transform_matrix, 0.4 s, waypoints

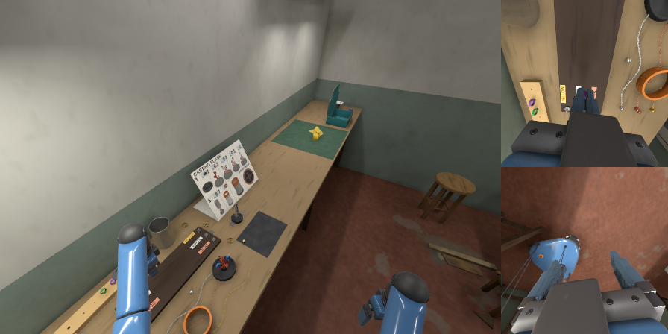R 368 -402 121, 0 0 -100, 0 -100 0, 94. L 505 375 131, 0 0 -100, -62 -79 0, 6. Base. Camera 118 1 911, 80 1 -60, 2 -100 0
right matrix: 1.000 0.001 -0.001 0.368 0.001 -1.000 -0.001 -0.402 -0.001 0.001 -1.000 0.121; gripper: 0.094
left matrix: 0.787 -0.617 -0.005 0.505 -0.617 -0.787 0.000 0.375 -0.004 0.003 -1.000 0.131; gripper: 0.006
base: 0.000 0.000 0.000

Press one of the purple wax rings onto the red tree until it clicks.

left matrix: 0.736 -0.676 0.000 0.563 -0.676 -0.736 0.001 0.238 -0.001 -0.001 -1.000 0.147; gripper: 0.000
